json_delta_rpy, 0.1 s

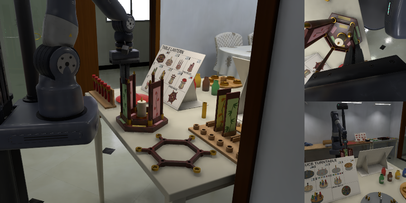R 285 179 200, 0 1 -100, -96 -27 0, 5. Base. Camera 216 -892 483, 16 93 -33, 99 -16 1

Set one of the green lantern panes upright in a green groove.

{"arm": {"position": {"x": 1.0, "y": 0.0, "z": -2.5}, "grip": 0.00}}
